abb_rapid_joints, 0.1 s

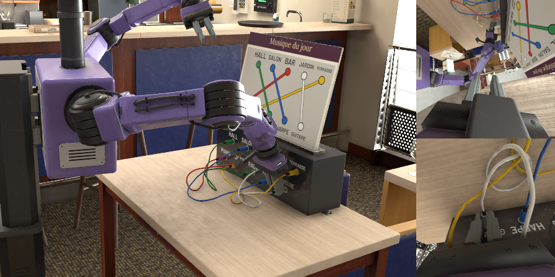R joints 106 33 56 94 69 59 -144, 598 -136 55, 36 8 -93, -21 98 0, 13. L joints 130 59 83 95 120 89 -90, 472 149 462, 11 -77 -62, 93 -13 33, 24. Torso joints 732. Base. Camera -88 -1396 644, 33 90 -30, 94 -34 3
T_ROB_R: MoveAbsJ [106.1,32.7,56.3,93.6,69.0,58.8,-143.8], vmax, fine, tool0;
T_ROB_R: g_MoveTo 12.6;
T_ROB_L: MoveAbsJ [129.9,59.1,83.4,94.8,120.3,89.3,-89.7], vmax, fine, tool0;
T_ROB_L: g_MoveTo 24.1;
Set_torso [731.8];
Set_base [0.0,0.0,0.0];

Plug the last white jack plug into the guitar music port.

T_ROB_R: MoveAbsJ [105.0,31.1,56.8,90.4,69.7,58.2,-144.9], vmax, fine, tool0;
T_ROB_R: g_MoveTo 0.0;
T_ROB_L: MoveAbsJ [129.6,58.8,83.3,94.1,120.3,89.4,-90.1], vmax, fine, tool0;
